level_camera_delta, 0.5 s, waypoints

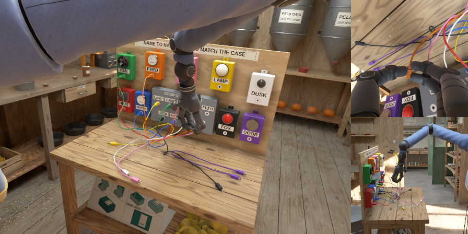R 103 404 877, 22 97 13, -50 -1 87, 4, tips 0 -15 160, 15 11 159, -15 12 161. Base. Camera 542, 3 37 93, 100 -8 0

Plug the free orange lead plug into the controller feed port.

R537475567501434500496t500520486i500487493m500481489 B500500500
